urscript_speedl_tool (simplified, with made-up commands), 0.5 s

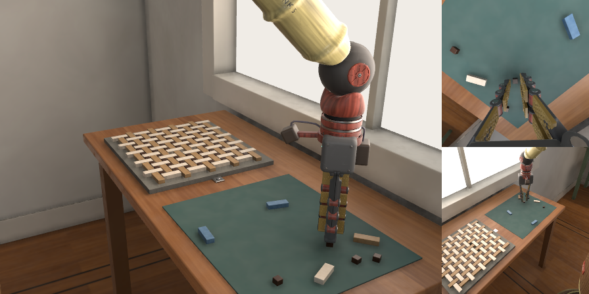R 190 431 694, 0 100 0, 25 0 97, 21. Camera 469, 0 38 93, 100 0 0

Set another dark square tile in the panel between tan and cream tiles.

speedl(in_tool([-0.002, -0.001, 0.020, 0.00, 0.00, 0.00]), a=5)
rq_move(215)
